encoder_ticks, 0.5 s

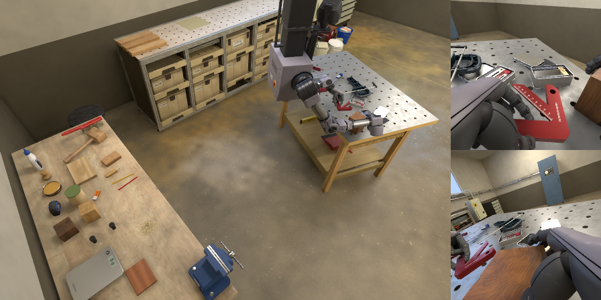R joints 32 1 64 64 -78 -14, 581 -61 88, -35 74 -58, 88 46 6, 96, tips 17 -24 117, 27 118 117, 5 119 118, -17 119 114, -42 113 95. L joints 6 -1 105 23 -72 22, 518 161 75, 0 -58 -81, -99 -13 9, 8, tips 10 -30 123, 22 -61 126, 5 -44 62, -12 -42 56, -28 -40 51. Torso joints 493. Base. Camera -530 -1387 1348, 7 68 -73, 99 -12 -2
2407,2060,2775,2773,1161,1888,96,17,-24,117,27,118,117,5,119,118,-17,119,114,-42,113,95,2112,2032,3246,2305,1225,2295,8,10,-30,123,22,-61,126,5,-44,62,-12,-42,56,-28,-40,51,493,0,0,2048

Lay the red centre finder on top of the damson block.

2442,2078,2667,2858,1167,1863,96,14,-26,116,27,118,117,5,119,118,-17,118,114,-42,113,96,2201,2026,3298,2362,1049,2258,0,24,-71,103,19,-20,99,5,-44,62,-12,-42,56,-27,-40,51,493,0,0,2048
